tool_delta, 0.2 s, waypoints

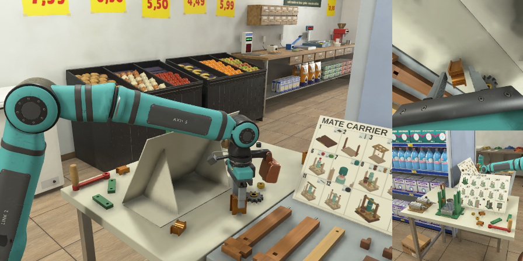R 131 535 935, 0 100 0, -18 0 98, 52. Base. Camera 1401, 0 31 95, 100 0 0

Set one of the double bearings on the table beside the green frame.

R500499500500500499448 B500499500
